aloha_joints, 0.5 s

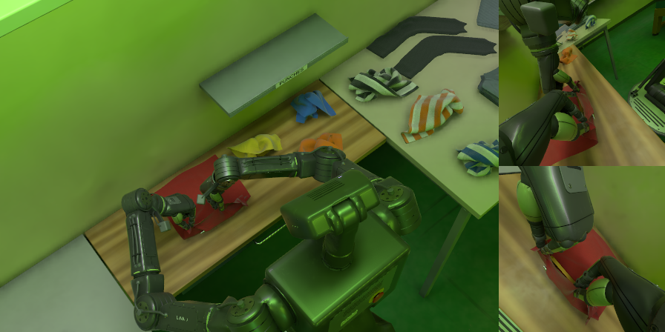R joints 58 11 -65 87 42 -92 50, 487 16 858, -30 -7 -95, 93 21 -31, 0, tips 16 40 125, 25 49 125, 8 49 126, -10 43 56, -22 42 51. L joints 50 28 -40 78 85 -92 -53, 486 129 875, -16 -1 -99, 1 100 -1, 0, tips 15 -40 125, 16 -53 126, 6 -45 63, -10 -43 56, -22 -42 51. Torso joints 416. Base. Camera -325 439 2433, 46 -31 -83, -62 -79 -5
[0.876, 0.486, -0.702, 1.355, 1.486, -1.607, -0.931, 0.00, 0.015, -0.040, 0.125, 0.016, -0.053, 0.126, 0.006, -0.045, 0.063, -0.010, -0.043, 0.056, -0.022, -0.042, 0.051, 1.017, 0.188, -1.130, 1.520, 0.728, -1.606, 0.868, 0.00, 0.016, 0.040, 0.125, 0.025, 0.049, 0.125, 0.008, 0.049, 0.126, -0.010, 0.043, 0.056, -0.022, 0.042, 0.051, 0.416, 0.000, 0.000, 0.000]

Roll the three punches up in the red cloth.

[0.911, 0.464, -0.705, 1.289, 1.489, -1.624, -0.954, 0.00, 0.019, -0.075, 0.107, 0.024, -0.018, 0.107, 0.007, -0.044, 0.063, -0.010, -0.043, 0.056, -0.021, -0.041, 0.051, 1.056, 0.160, -1.110, 1.449, 0.763, -1.632, 0.839, 0.00, 0.017, 0.065, 0.115, 0.020, 0.038, 0.121, 0.004, 0.037, 0.119, -0.010, 0.043, 0.056, -0.021, 0.042, 0.051, 0.416, 0.000, 0.000, 0.000]
